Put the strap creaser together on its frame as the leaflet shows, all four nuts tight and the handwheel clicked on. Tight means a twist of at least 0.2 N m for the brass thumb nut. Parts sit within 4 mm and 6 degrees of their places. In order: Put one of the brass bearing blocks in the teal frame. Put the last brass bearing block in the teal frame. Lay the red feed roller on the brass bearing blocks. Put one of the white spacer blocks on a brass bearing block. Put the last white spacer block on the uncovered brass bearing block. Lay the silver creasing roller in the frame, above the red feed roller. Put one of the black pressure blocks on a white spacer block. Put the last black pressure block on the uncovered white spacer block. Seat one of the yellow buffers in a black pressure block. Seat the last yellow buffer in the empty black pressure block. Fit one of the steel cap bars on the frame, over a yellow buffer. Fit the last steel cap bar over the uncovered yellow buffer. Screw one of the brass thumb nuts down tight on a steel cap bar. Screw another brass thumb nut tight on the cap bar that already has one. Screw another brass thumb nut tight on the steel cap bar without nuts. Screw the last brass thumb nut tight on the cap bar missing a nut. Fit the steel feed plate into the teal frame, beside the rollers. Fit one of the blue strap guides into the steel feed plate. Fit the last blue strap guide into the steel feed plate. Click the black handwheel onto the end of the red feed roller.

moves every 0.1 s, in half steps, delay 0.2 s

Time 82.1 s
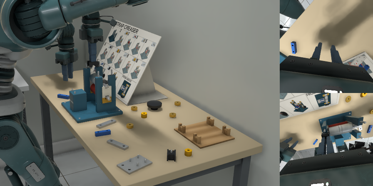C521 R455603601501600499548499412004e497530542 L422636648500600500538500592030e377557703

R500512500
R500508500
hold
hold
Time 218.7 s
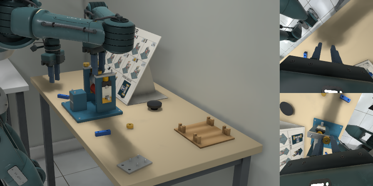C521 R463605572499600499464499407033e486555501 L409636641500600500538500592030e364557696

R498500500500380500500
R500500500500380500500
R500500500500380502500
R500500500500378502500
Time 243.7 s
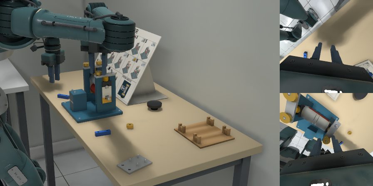C521 R463605572500600499596500474033e486554501 L409636641500600500538500592030e364557696

R520458481500466500500
R534482468500446500505
R541502462500436500500
R539516463500432500500
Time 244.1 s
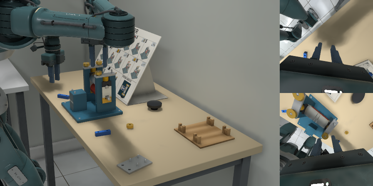C521 R465598571500600499599500485033e485551499 L409636641500600500538500592030e364557696

R537524465500432500500
R536528467500432500500
R532532470500432500500
R531536473500430500500e485502469
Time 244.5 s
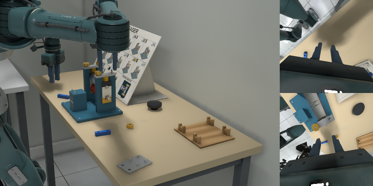C521 R473600563500600499594500533038e482552489 L409636641500600500538500592030e364557696

R529538473500432500500
R527540475500432498500
R523544476500432500500
R524546478500432500505
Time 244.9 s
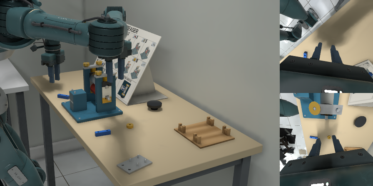C521 R480607557500600500567500574038e479553482 L409636641500600500538500592030e364557696

R524546480500432500500
R524548478500432500500
R524548478500432500500
R522548479500432500500
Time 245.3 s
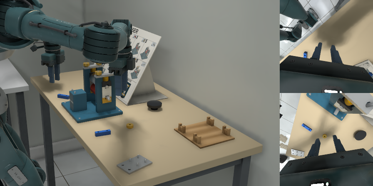C521 R486619552500600500517500599043e476557477 L409636641500600500538500592030e364557696

R522548479500432500500
R522546481500438498500
R515546486500454498503
R508538492500472500500
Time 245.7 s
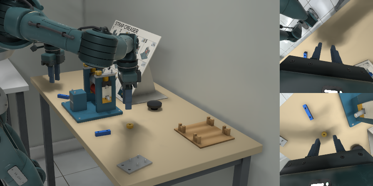C521 R490628548499600500474500596043e474558476 L409636641500600500538500592030e364557696

R503524497500486500500
R502512500500496500496
hold
hold
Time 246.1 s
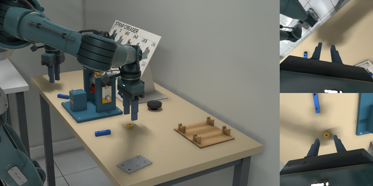C521 R492636546500600500451500587046e474561476 L409636641500600500538500592030e364557696

hold
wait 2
R498518498e500514502
R496538499
R496544499498502502500
